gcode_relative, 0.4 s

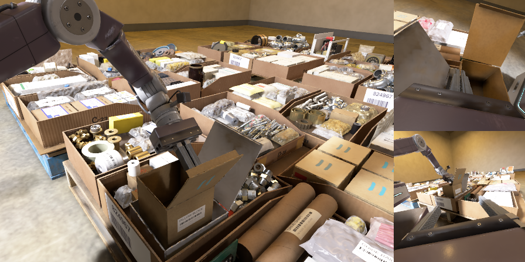R 378 -57 329, 20 98 -7, 98 -19 11, 110. L 451 389 310, 53 -61 -59, -75 -66 1, 2. Camera 454 -55 671, -3 88 -47, 100 5 4

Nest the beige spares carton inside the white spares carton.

T2 G91 G1 X-0.1 Y-0.1 Z-30.0 A0.0 B0.0 C0.0 S3.7
